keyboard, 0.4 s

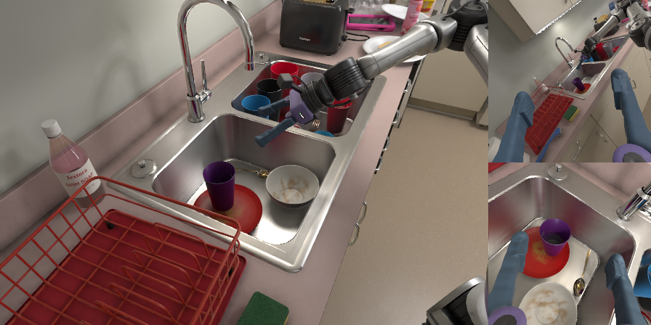R 28 462 609, -80 59 7, 9 0 100, 100. L 333 154 -80, -34 10 93, 90 31 30, 100. Camera 732, -3 69 72, 100 4 0

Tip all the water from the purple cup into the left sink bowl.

R> a36 f82 s22 l1
